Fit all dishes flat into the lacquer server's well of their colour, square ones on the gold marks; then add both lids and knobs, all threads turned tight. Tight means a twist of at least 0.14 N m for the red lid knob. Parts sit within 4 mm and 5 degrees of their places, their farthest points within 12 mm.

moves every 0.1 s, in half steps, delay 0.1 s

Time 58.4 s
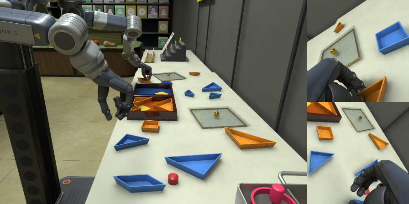C521 R472562387493600496582508557014t515533624i523561625m506561625r490541566l479539560e379498361 L487605633509599505413510452000t515459624i524448626m505447625r490460563l479460556e469513561

Lr500500497l500500498
hold
Li493522489r500499497l500499498
hold
hold
L498496500t507462477r500499499l500499499
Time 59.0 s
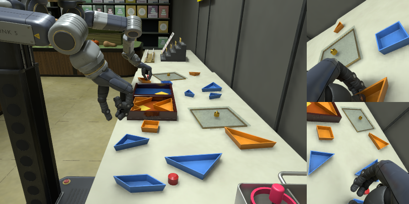C521 R472562387493600496582508557014t515533624i523561625m506561625r490541566l479539560e379498361 L487605633509599505413510452000t515459624i524448626m507447625r490459557l479459552e469513561

L498480500
L500460498
L502442484500508500500i493523488r499499499l500500499e511462480
L503434465500518500500e513456474
L505444437500534500500e512462468
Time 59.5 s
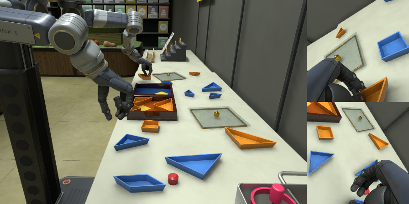C521 R472562387493600496582508557014t515533624i523561625m506561625r490541566l479539560e379498361 L487595631509599505411511456000t515459624i524448626m507447625r490458556l478458551e471508559

L509462408500550500500e511476460
L512478395500556500500e509492452
L513492393498558500500e507500453
L513498391498560500500e505506451
L513500391498560500500e503510449
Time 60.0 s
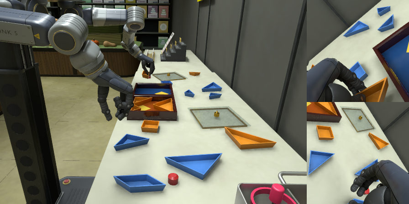C521 R472562387493600496582508557014t515533624i523561625m506561625r490541566l479539560e379498361 L490588604510599500401510503000t515459624i525448626m507447625r490458556l478458551e474502547

L513502391500560500500e501508447
L513502391500560500500e498508446
L513502391498558500500e496508442
L511500391498558500500e493502438
L513500391498560500500e489504437
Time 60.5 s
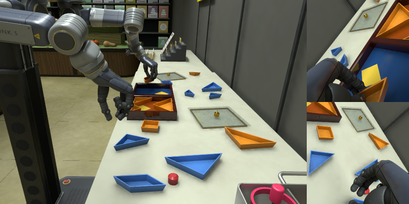C521 R472562387493600496582508557014t515533624i523561625m506561625r490541566l479539560e379498361 L494588573509599495418510556000t515459624i525448626m507447625r490458556l478458551e474504531

L513500393498558500500e487502437
L513500393500558500500e483504436
L513498391500558500500e479506434
L513498393498558500500e478502441
L512502397498556500500e476506447
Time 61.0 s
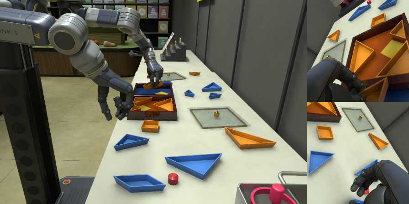C521 R472562387493600496582508557014t515533624i523561625m506561625r490541566l479539560e379498361 L498588542504600491462510592000t515459624i525448626m507447625r490458556l478458551e469504512

L511502408500550500500e478508455
L509504422500542500500e483504468
L505512449498528500500
L502516471498516500500
L500512488
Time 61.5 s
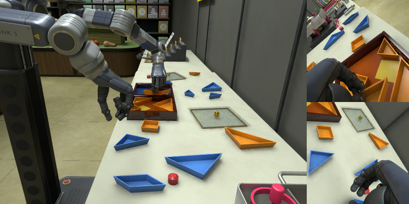C521 R472562387493600496582508557014t515533624i523561625m506561625r490541566l479539560e379498361 L500590521500599490500510599000t515459624i525448626m507447625r490458556l478458551e464506502

L500504498500502498500
hold
hold
hold
hold
L499498504
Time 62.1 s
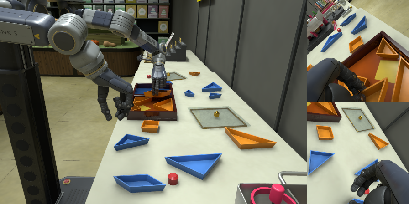C521 R472562387493600496582508557014t515533624i523561625m506561625r490541566l479539560e379498361 L500591520500599490502510599000t515459624i525448626m507447625r490458556l478458551e463508501

hold
hold
L498498502
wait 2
L498502502502496502500
L498508500504490501500
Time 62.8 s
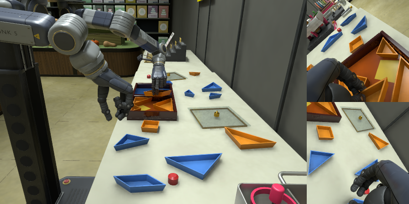C521 R472562387493600496582508557014t515533624i523561625m506561625r490541566l479539560e379498361 L501591520500600490501510600000t515459624i525448626m507447625r490458556l478458551e463507501

L498514500506490499500
L498520500506492499500
L498526500
L498528500500498500500
L498526502
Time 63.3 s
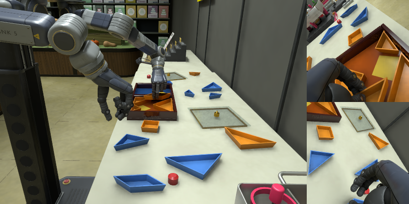C521 R471562387493600496582508557014t515533624i523561625m506561625r490541566l479539560e379498361 L501597520500600494494506600000t515459624i525448626m507447625r490458556l478458551e462510500

L498524502t508462477i492524488r500499500
L498518502
L498512502
L498506502e503498506
L498504502
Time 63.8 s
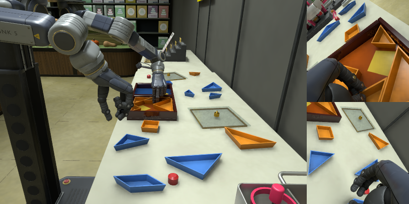C521 R472562387493600496582508557014t515533624i523561625m506561625r490541566l479539560e379498361 L501602520500600494494506600000t516459624i525449626m507447625r490457556l478458551e462514501

hold
hold
R505502505500510498500t500498500i500501500m500502500 Lt506469485i494518492m498515492
R513506506500520498500 Lt502489496i498506498m499505498
R523510507500530498500 Lt500501500i500499500m500499500
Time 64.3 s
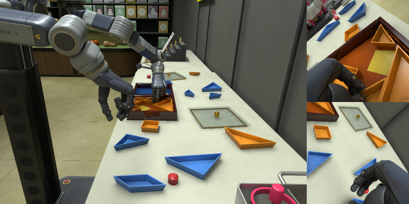C521 R473563387493600496585508552015t515532624i523562625m506562625r490541566l479539560e379498361 L501602520500600494494506600000t516459624i525449626m507447625r490457556l478458551e462513502

R530514510501540496500 Lt500502500i500497501m500498500
R536518511501548496500 Lt500502500i500494501m500497500
R540520513501554496500 Lt500503499i500495500m500496499
R542522514501558494500e550506493 Lt500507500i501488500m499493500r500501502l500501504
R542522514499558494500e551538493 L498496500i500491500r500502506l500501503
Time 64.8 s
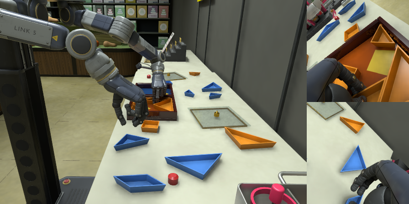C521 R483568389495600500599505512017t515531624i523562625m506563625r490541566l479539560e387494360 L501603520500600494494506600004t515464624i524446627m507443624r490457556l478458551e462513502

R544520512499560494500 L498478500t500503501i500491500r500501504l501502506
R544520512499560492500 L497458505i499499498m500497501l501500503
R544522512497560492500 L489440524502492500500m500500501r500500502l500500503e501458492
R544520512497560494500 L478428545502482502500m500501500l500500502
R544520514497560494500 L466432573504470501500i500501500r500500502
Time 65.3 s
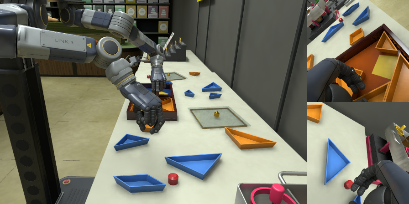C521 R496575393501600500590499457017t515531624i523562625m506563625r490541566l479539560e404509360 L499592523501600495489505599015t515468625i524438625m506437626r490459562l478460557e462508500

R545522516495560495500e600548535 L457440595506462501500r500500502e515468518
R544522514495560497500e601538542 L454446603506460503500r500500502l501500501e521470531
R544524514495558497500e598534551 L452452606506460503500r500500502e522478541
R544524514494558497500 L452454604506460503500e523484547
R542522514494558497500 L454454603505458503500r500501501l500501501e524482555
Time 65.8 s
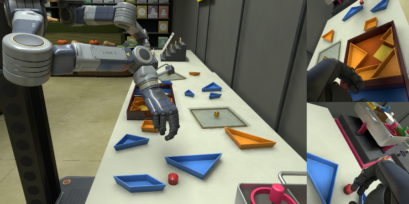C521 R509581396503600495553494415017t515531624i523562625m506563625r490541566l479539560e430521370 L488576550500600501454499589014t515468625i524439626m506438625r490459565l479460559e466499506

R538520513495552497500 L454456603505458505500r500501501e523486565
R532520512496542499500 L454456601505460505500e520486568
R519520507496528499500 L456458591505464505500e517486562
R509522505498516498500 L462464578505470503500e512486555
R502514500 L472474558505478503500e506474544
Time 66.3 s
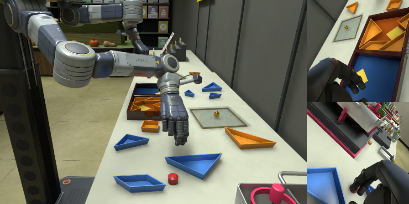C521 R518587398502599490515489402017t515531624i523562625m506563625r490541566l479539560e448527385 L476564577495600504425493566014t515468625i524439626m506438625r490460566l478461560e472495523

L479484539503484504500e501470536
R500496498500500500500 L491488519e500478516
L497496506e500494502
Le500498498
hold
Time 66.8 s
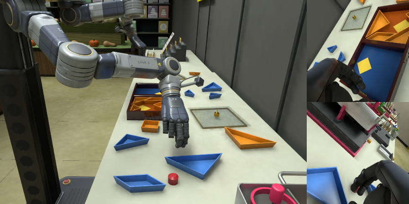C521 R518589398502599489514489402017t515531624i523562625m506563625r490541566l479539560e449528387 L472561585493600505419491558014t515468625i524439626m506438625r490460566l478461560e473489531

hold
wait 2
L498500498
L498500498500498500500
hold
hold
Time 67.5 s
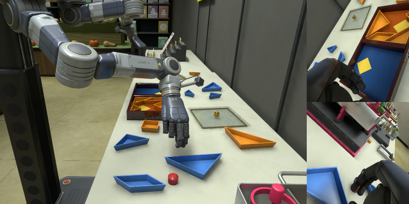C521 R518589398502599489514489402017t515531624i523562625m506563625r490541566l479539560e449528387 L473561584493600505419491558014t515468625i524439626m506438625r490460566l478461560e473489531

B502501500
B508503500
R498500502 B516506500
B525509500
B533512500
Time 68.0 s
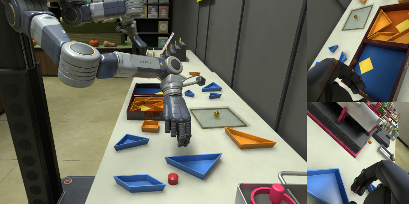C521 R521589399502599490514489402017t515531624i523562625m506563625r490541566l479539560e453528388 L475561585493600505419491557014t515468625i524439626m506438625r490460566l478461560e477489532

B540515499
B544517499
B548518499
B550518500
B552519500
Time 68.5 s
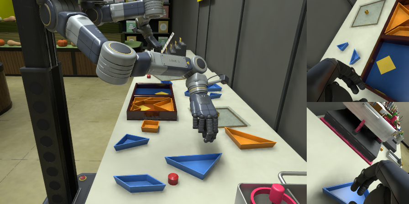C521 R544589408502599489514489402017t515531624i523562625m506563625r490541566l479539560e475528397 L499561594492600505419491558014t515468625i524439626m506438625r490460566l478461560e499489540

B551519499
L498500500 B549518499
B546517500
B542515500
B536513499
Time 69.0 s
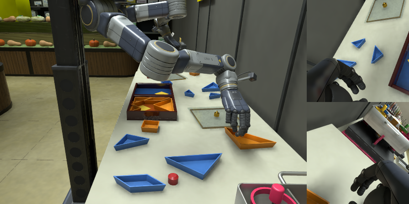C521 R572589418501599489514489401017t515531624i523562625m506563625r490541566l479539560e503528406 L527562604492600505419491558014t515468625i524439626m506438625r490460566l478461560e527489550

B528511499
B521508500
B513504500
hold
hold
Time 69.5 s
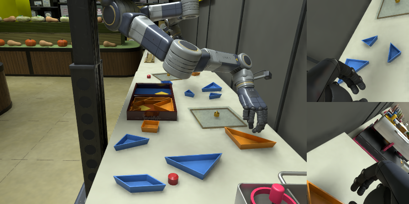C521 R587589423501599489513489401017t515531624i523562625m506563625r490541566l479539560e517528411 L542562609492600505419491558014t515468625i524439626m506438625r490460566l478461560e542489555

hold
hold
hold
hold
hold
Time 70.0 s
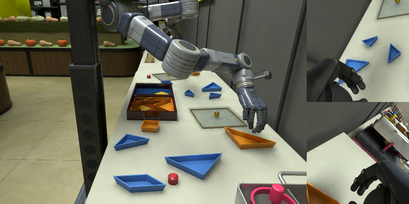C521 R586589422502599489513489401017t515531624i523562625m506563625r490541566l479539560e517528411 L542561608493600505419491558014t515468625i524439626m506438625r490460566l478461560e542489555

hold
hold
hold
R502508498
R506518497
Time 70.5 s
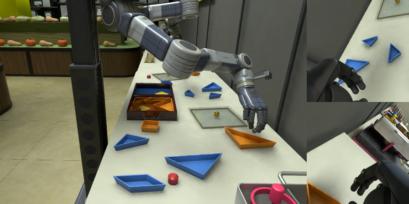C521 R586589422502599489513489401017t515531624i523562625m506563625r490541566l479539560e517528411 L542561609493600505419491558014t515468625i524439626m506438625r490460566l478461560e542489555

R502524498
R498522498
R498512500
R498504500
R498500500
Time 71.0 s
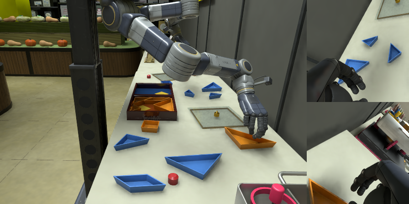C521 R587594421501599489513489401017t515531624i523562625m506563625r490541566l479539560e517530413 L542561609493600505419491558014t515468625i524439626m506438625r490460566l478461560e542489555

hold
R498500500
R498512500
R498526500
R498532500
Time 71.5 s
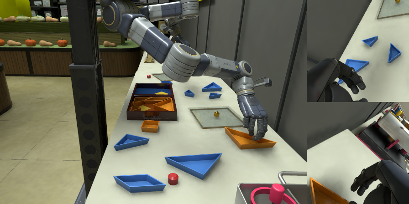C521 R587597422501599490513489401017t515531624i523562625m506563625r490541566l479539560e517531413 L542561609493600505419491558014t515468625i524439626m506438625r490460566l478461560e542489555

R498532500500500500500
R498526502
R498518502e505502507
R498512500
R498506498
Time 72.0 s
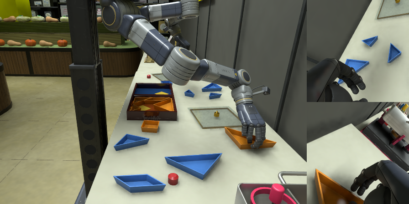C521 R587604422501599489513489401017t515531624i523562625m506563625r490541566l479539560e517534416 L542561609493600505419491558014t515468625i524439626m506438625r490460566l478461560e542489555

R498502500
hold
hold
Rt500503500i500496500m500495500
hold
Rt500503501i500496500
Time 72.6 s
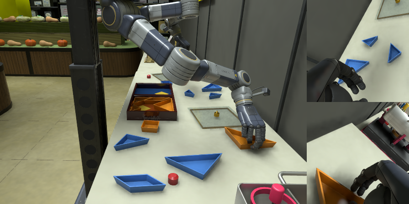C521 R587605422501599490513489401014t515532624i523561625m506561625r490541566l479539560e518534416 L542561609493600505419491558014t515468625i524439626m506438625r490460566l478461560e542489555

Rt500503501i500496500m500495500
Rt500503500i500496500m500495500
Rt500505500i500495500m500495500
Rt500505500i500495500m500495500
Rt500504500i500495500
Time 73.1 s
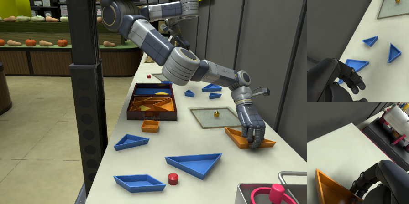C521 R587605422501599490513489401002t515537624i524554625m506554625r490541566l479539560e518534416 L542561609493600505419491558014t515468625i524439626m506438625r490460566l478461560e542489555

Rt501507497i499497498m500496498l500500499
Rt503523489i497490495m499490493r500500497l500500498
Rt505537479i496484491m498483489l500500497
Rt506539477i496482490m498482488l501500497
Rt506537478i497480490m498481488r500500497
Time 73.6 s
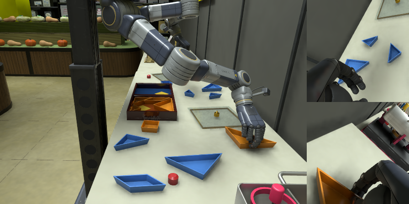C521 R587605422501599490513490401000t514540623i520553625m506552625r490541564l479539557e518534416 L542561609493600505419491558014t515468625i524439626m506438625r490460566l478461560e542489555

Rt506536479i499480490l501501497
Rr500500497
Rr499500497l500500498
R498488500i495481490l500500498
R498466500r500501497l500500498
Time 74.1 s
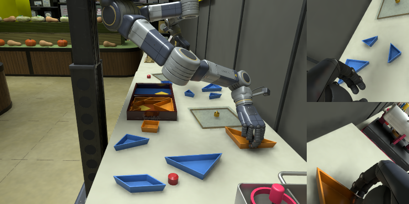C521 R587605422501599490513489401000t515541623i523552625m506552625r490540560l479539554e518534416 L542561609493600505419491558014t515468625i524439626m506438625r490460566l478461560e542489555

R498442498500496500500
R500424498500490500500e496466472
R500422498502478500500r499501498l500501499e489460463
R499432496502460500500e475462453
R499452494502448502500e463466449
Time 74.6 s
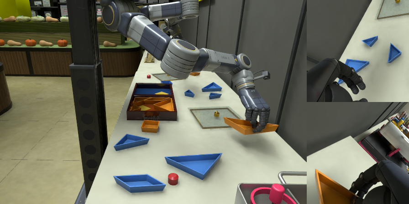C521 R588588421503600491526490404000t515540623i524551625m506552625r490542557l479540552e516527409 L542561609493600505419491558014t515468625i524439626m506438625r490460566l478461560e542489555

R495472497502442502500e453476452
R492486501502440502500r500501499l500501499e447482455
R488494504502440502500e446480457
R485496506502440502500e444482461
R481498511502440502500e445484467
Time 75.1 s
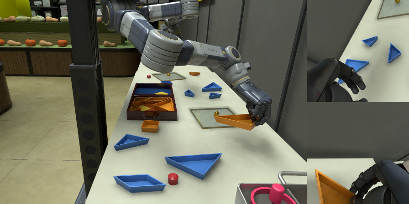C521 R586582421505600495574493433000t515540623i524551625m506552625r490543556l478541551e502520396 L542561608493600505419491558014t515468625i524439626m506438625r490460566l478461560e542489555

R478498515502440502500e447480471
R474498518502440502500e452468472
R469498521502440502500e458464478
R465498525500438502500e467452480
R461498528500438502500
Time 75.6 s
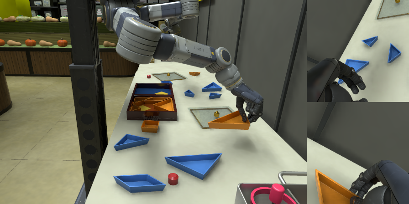C521 R579582426505600499599495485000t515540623i524551625m506552625r490543556l478542550e488513388 L542561608493600505419491558014t515468625i524439626m506438625r490460566l478461560e542489555

R458498530500440502500
R456498534500442502500
R454498535501446504500
R454498535501448504500
R451498539498446502500
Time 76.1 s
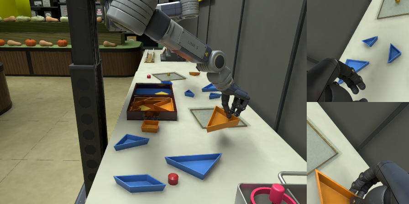C521 R567582435502600501592497539000t515540623i524551624m506552625r490543556l478542550e485495386 L542561608493600505419491558014t515468625i524439626m506438625r490460566l478461560e542489555

R444498544498442500500
R436498551500438502500
R431498554500438502500
R427498557498438502500e496524501
R423498559498438502500
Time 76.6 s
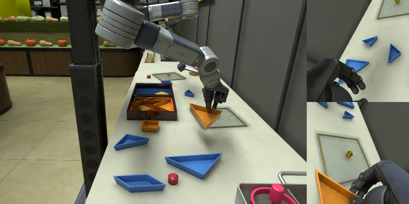C521 R551582448501600501557499582000t515540623i524551624m506552625r490543556l478542550e478503385 L542561608493600505419491558014t515468625i524439626m506438625r490460566l478461560e542489555

R418500564498438500500
R414500566498440500500e525506507
R411500569496440501500
R407498574496440501500
R404498576498440500500e561502518
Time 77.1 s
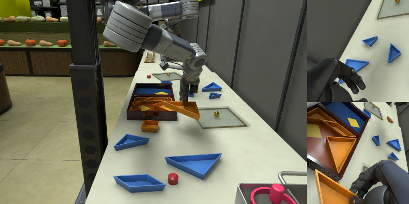C521 R528582466501600498501502600000t515540623i524551624m506552625r490543556l478542550e482505385 L542561608493600505419491558014t515468625i524439626m506438625r490460566l478461560e542489555

R400500579498440500500e579504527
R396500581498440500500e597508541
R395498583498442500500
R402500576498448500500
R414504566498456500500
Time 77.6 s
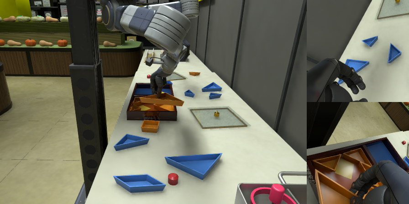C521 R500582489502600497446504584000t515540623i524551624m506552625r490543556l478542550e506507395 L542561609493600505419491558014t515468625i524439626m506438625r490460566l478461560e542489555

R440512545500470500500
R465518525500484500500
R483512510502494500500
Re505496503
hold
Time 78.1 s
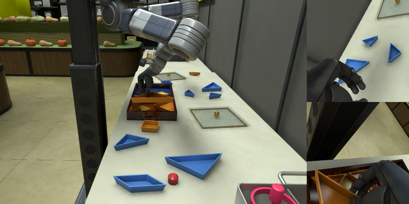C521 R489585498503600497430504572000t515540623i524551624m506552625r490543556l478542550e522514410 L542561609493600505419491558014t515468625i524439626m506438625r490460566l478461560e542489555

hold
hold
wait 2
R500500498i494481490
hold
hold
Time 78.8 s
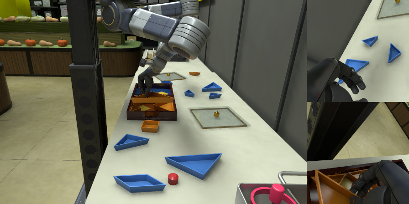C521 R489585497503600497431504572000t515540623i524551625m506552625r490543556l478542550e522513410 L542561609493600505419491558014t515468625i524439626m506438625r490460566l478461560e542489555

hold
R498520500
R496540501502500500500
R496546503504502501500
R498544500
